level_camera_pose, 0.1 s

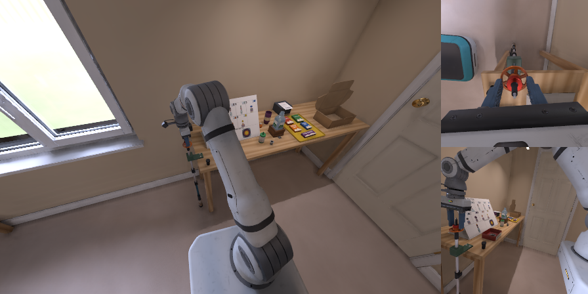R -198 593 627, 0 100 1, -39 -1 92, 43. Camera 749, 0 71 70, 100 0 0
R450648407500600501461499592043

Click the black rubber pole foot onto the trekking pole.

R450648407500600501461499592044
